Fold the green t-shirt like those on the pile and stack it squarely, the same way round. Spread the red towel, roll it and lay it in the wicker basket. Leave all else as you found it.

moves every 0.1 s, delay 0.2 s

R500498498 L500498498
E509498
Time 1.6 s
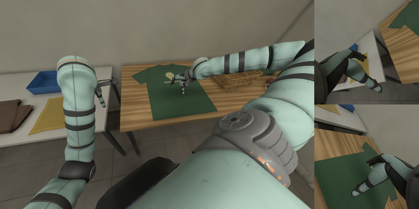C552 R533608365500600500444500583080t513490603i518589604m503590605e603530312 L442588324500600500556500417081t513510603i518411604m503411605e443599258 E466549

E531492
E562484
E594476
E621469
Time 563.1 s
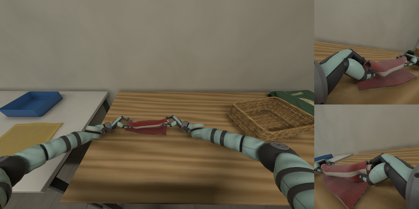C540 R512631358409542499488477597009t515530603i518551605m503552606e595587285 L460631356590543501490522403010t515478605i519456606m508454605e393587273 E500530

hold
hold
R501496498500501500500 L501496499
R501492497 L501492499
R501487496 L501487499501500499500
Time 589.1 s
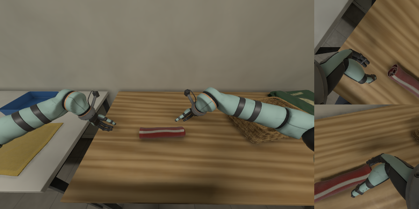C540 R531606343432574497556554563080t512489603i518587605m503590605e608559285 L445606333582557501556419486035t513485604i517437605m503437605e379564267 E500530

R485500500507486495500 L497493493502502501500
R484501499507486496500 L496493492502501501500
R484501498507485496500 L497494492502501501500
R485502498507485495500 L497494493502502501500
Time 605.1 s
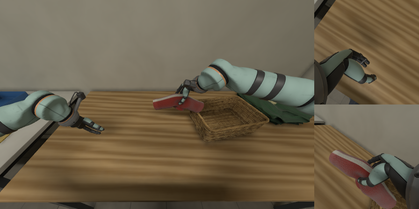C540 R526577346467594497491500600031t513520604i517581606m503547607e603541285 L438599321577564500560428466035t513485604i517437605m503437605e368554254 E500530

B499433498
B499436499
B498439499
B498443498
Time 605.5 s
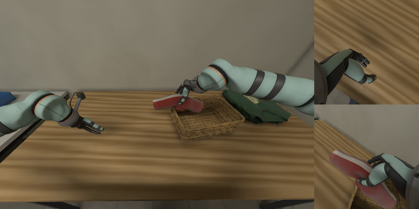C540 R526577347467594497491500600031t513520604i517581606m503547607e602541285 L438599321577564500561428466035t513485604i517437605m503437605e368554254 E500530

B499448498
B499454499
B499460499
B499466499
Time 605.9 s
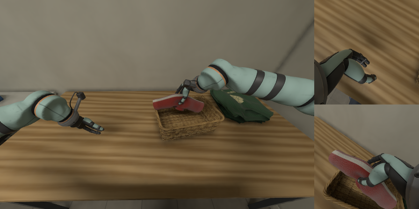C540 R526577347467594497491500600031t513520604i517581606m503547607e603541285 L438599321577564501561428466035t513485604i517437605m503437605e369554254 E500530

B499473500
B499481500
B500489500
hold
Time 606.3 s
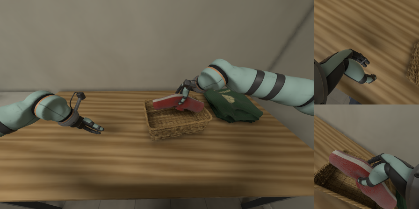C540 R526577346467594497491500600031t513520604i517581606m503547607e604541284 L438599321576564500561428466035t513485604i517437605m503437605e370554254 E500530

hold
hold
hold
hold
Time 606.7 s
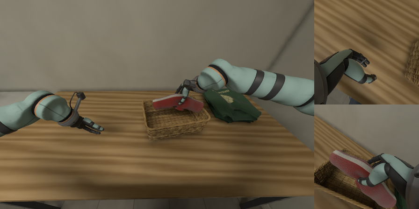C540 R526577346467594497491500600031t513520604i517581606m503547607e606540284 L438599321577564500560428466035t513485604i517437605m503437605e372554253 E500530

hold
hold
hold
hold
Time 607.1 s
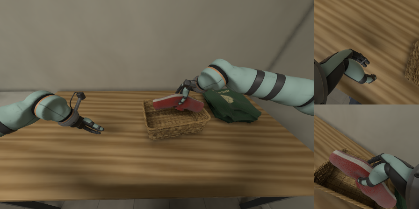C540 R526577346467594497491500600031t513520604i517581606m503547607e606541285 L438599321577564500561428466035t513485604i517437605m503437605e372554254 E500530

hold
hold
hold
hold
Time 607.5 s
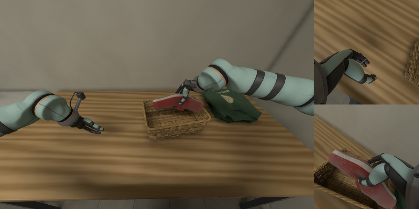C540 R526577346467594497491500600031t513520604i517581606m503547607e607541284 L438599321577564500560428466035t513485604i517437605m503437605e372554254 E500530

hold
hold
hold
hold
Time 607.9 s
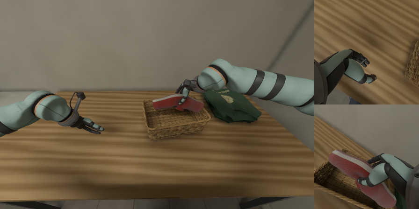C540 R526577346467594497491500600031t513520604i517581606m503547607e606541284 L438599321577564500560428466035t513485604i517437605m503437605e372554254 E500530

hold
hold
hold
hold
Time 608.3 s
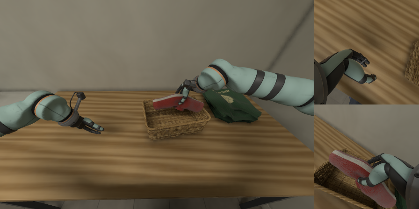C540 R526577346467594497491500600031t513520604i517581606m503547607e606541284 L438599321577564500560428466035t513485604i517437605m503437605e372554254 E500530

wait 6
R501500500
R501501503500499500500
R502504506499497500500
R502508509499496500500
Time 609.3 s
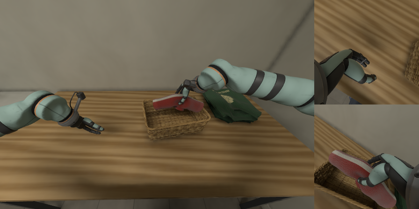C540 R526577347467594497491500600031t513520604i517581606m503547607e606541285 L438599321577564500560428466035t513485604i517437605m503437605e372554254 E500530

R502511510499495500500
R503513510499495499500
R503514510499496499500
R503515509498496500500
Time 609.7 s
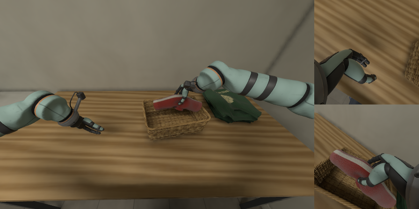C540 R527581351468594493485502599031t514520604i517581606m503547607e605543286 L438599321577564500560428466035t513485604i517437605m503437605e372554254 E500530

R503516508498497500500m501493498
R502516507499497500500
R503516507499497500500
R503517506498498499500t499507499i500499501
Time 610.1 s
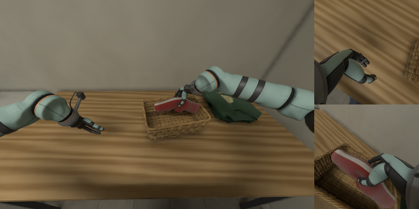C540 R528588355469594489479505598031t514520604i517581606m503547607e603548288 L438599321577564500561428466035t513485604i517437605m503437605e372554254 E500530

R502517504499498499500
R501517503499497500500i500499500
R501517502499498500500
R501517500499499500500
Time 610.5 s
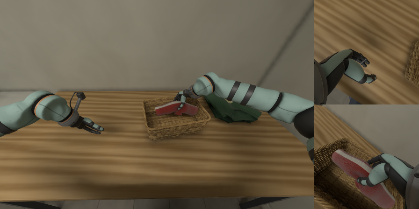C540 R529597358470594485475507597031t515519605i517581607m503546607e601552290 L438599321577564500560428466035t513485604i517437605m503437605e372554253 E500530

R501518499
R501517499499500500500
R501516498
R500513498
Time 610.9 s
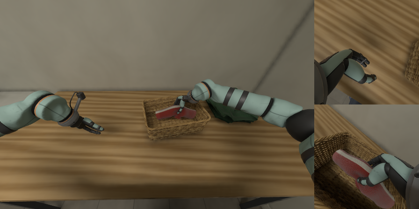C540 R529605359471594483473509596029t515520605i517576608m503546607e600556290 L438599321577564500560428466035t513485604i517437605m503437605e372554253 E500530

R500509499
R500505499500500499500
hold
hold
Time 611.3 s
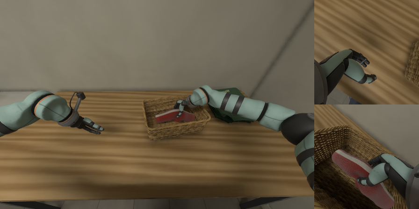C540 R529612359471594482473510596029t515519605i517576608m503546607e599560291 L438599321577564500560428466035t513485604i517437605m503437605e372554253 E500530

R501498499
hold
hold
hold
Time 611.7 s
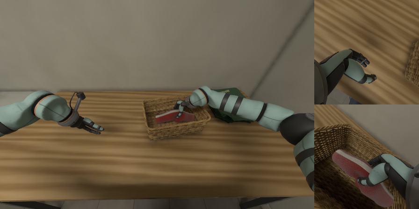C540 R529612359472594482473510596029t515519605i517576608m503546607e599560291 L438599321577564500560428466035t513485604i517437605m503437605e372554254 E500530

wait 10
R500500499
R500501499
R501502499
R501503500499500501500
R501504500
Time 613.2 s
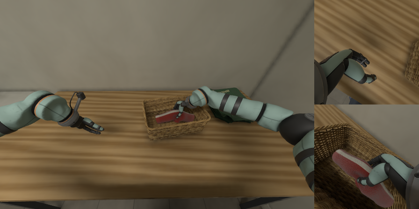C540 R529613359472594482473510596029t515519605i517577607m503546607e599560291 L438599321577564500560428466035t513485604i517437605m503437605e372554253 E500530

R501504500500500500500
R500504499
R500504499
R500504500
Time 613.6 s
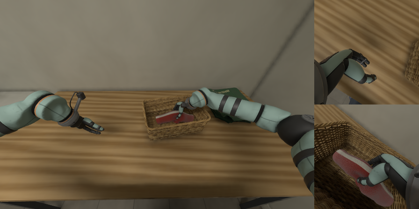C540 R529615359471594481473511596029t515519605i517577607m503546607e598562291 L438599321577564500560428466035t513485604i517437605m503437605e372554253 E500530

R500504501
R501504500
R501503500
R500503500
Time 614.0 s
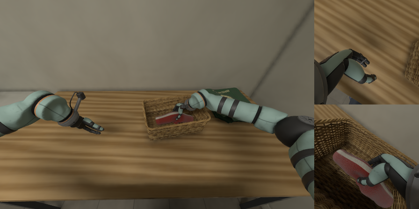C540 R529618360471594481473511596030t515519605i517578607m503546607e598563291 L438599321577564500560428466035t513485604i517437605m503437605e372554254 E500530

R500504500
R501504500
R501503501
R500503501
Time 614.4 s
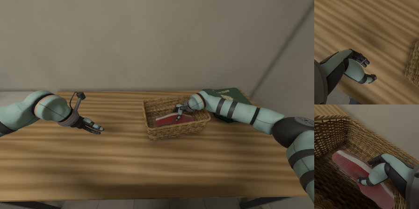C540 R529620360471594481473511596030t515519605i517578607m503546607e597564291 L438599321577564500560428466035t513485604i517437605m503437605e372554254 E500530

R500504500499500501500
R500504500
R500503500
R500503501
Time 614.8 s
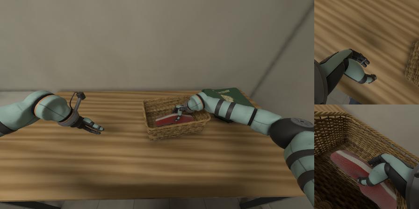C540 R529623361471594481473511596030t515519605i517578607m503546607e596566292 L438599321577564500560428466035t513485604i517437605m503437605e372554253 E500530

R500504501
R500504501
R500503501499500500500
R500503500
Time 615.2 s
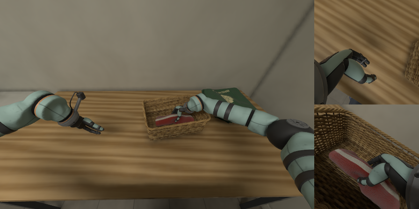C540 R528625362470594480473511596030t515519605i517578607m503546607e595567292 L438599321577564500560428466035t513485604i517437605m503437605e372554254 E500530

R500504501
R500504501
R500503500
R501502500500501501500
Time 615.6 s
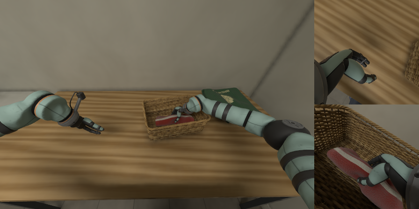C540 R528627363471593480473512596030t515519605i517578607m503546607e593569293 L438599321577564500560428466035t513485604i517437605m503437605e372554253 E500530

hold
R500499499
R500499499
hold
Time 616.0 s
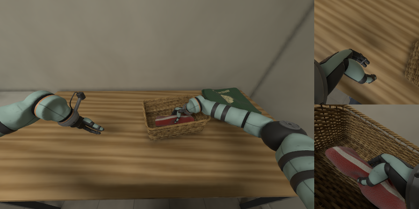C540 R528629364470593480474512596030t514519605i517578607m503546607e593570293 L438599321577564500560428466035t513485604i517437605m503437605e372554254 E500530

hold
Rt499506498m500495497
Rt498496501i500504499m500509501
Rt498481501i500507498m500527501
Rt499474500i500508498m501536499
Rt499476498m501528498
Rt500487498m501518497
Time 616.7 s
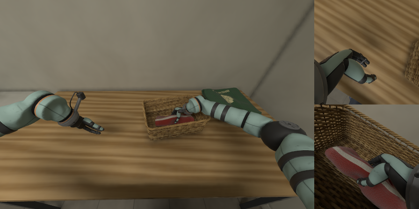C540 R528629364470593480474512596042t513513606i517580607m503557608e593570293 L438599321577564500560428466035t513485604i517437605m503437605e372554254 E500530

Rm500508498
Ri500501500
hold
hold
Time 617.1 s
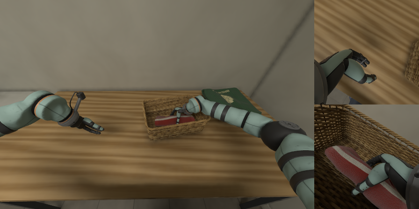C540 R528629364470593480474512596080t513491604i517587605m504586606e593570293 L438599321577564500560428466035t513485604i517437605m503437605e372554253 E500530

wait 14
R501496499
R501494499
R500490498
R500487498500499500500
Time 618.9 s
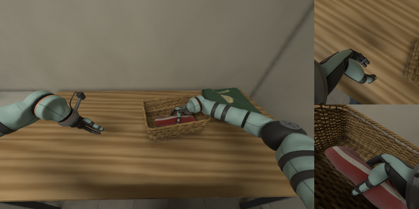C540 R528628364470593480474512596080t513491604i517586605m503587605e593570293 L438599321577564500560428466035t513485604i517437605m503437605e372554253 E500530

R501484499
R501482499
R500481498
R500481498
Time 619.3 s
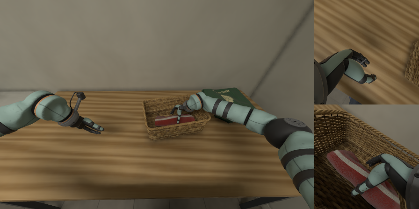C540 R528623364470593480473512596080t513491604i517586605m503587605e594567293 L438599321577564500560428466035t513485604i517437605m503437605e372554253 E500530

R501481499
R501481498
R500481498
R500481498
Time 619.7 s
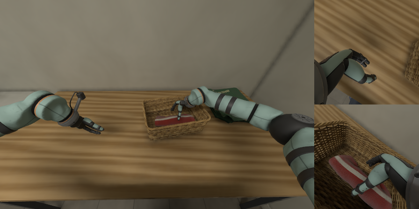C540 R528615363470593480473512596080t513491604i517586605m503587605e595563293 L438599321577564500560428466035t513485604i517437605m503437605e372554253 E500530

R501481498
R501481497
R501482497501500500500
R501481497
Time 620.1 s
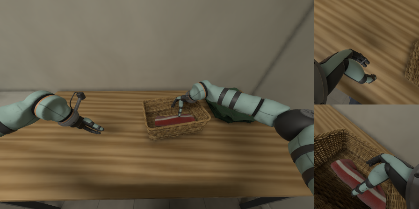C540 R528607363470593480473512596080t513491604i517586605m503587605e596558293 L438599321577564500560428466035t513485604i517437605m503437605e372554253 E500530

R501481497
R501482497
R501481496
R501481496
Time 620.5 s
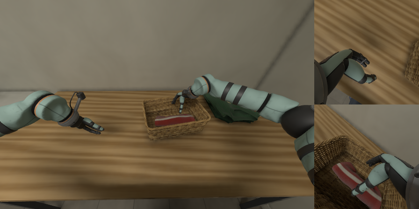C540 R528600362470593480473511596080t513491604i517586605m503587605e597554292 L438599321577564500560428466035t513485604i517437605m503437605e372554254 E500530

R501483497
R501486497501500500500
R501490497
R501493498
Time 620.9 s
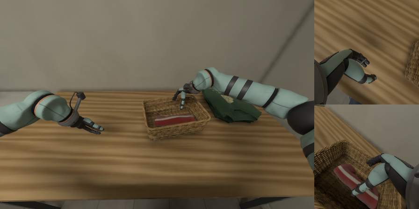C540 R529592361470593481473511596080t513491604i517586605m503587605e598550292 L438599321577564500560428466035t513485604i517437605m503437605e372554254 E500530

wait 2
R500498499
hold
R501498498t500499500i500502499m500502500 Lt500503500i500497500m500497500
R501496497i500503499 Lt500508500i500492500m500491500
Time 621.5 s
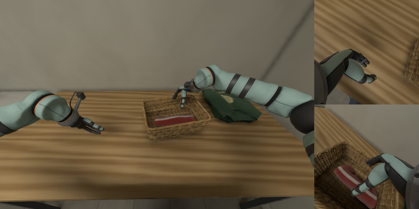C540 R529590361470593481473511596080t513491604i517586605m503587605e598549291 L438599321577564500560428466035t513485604i517437605m503437605e372554254 E500530

R502493494t500499500 Lt500513500i500487500m500486500
R504489489500500501500 Lt500517500i500484500m500484500
R506485484 Lt500518499i500483499m500483499
R509484479 Lt500514499i500488499m500487500
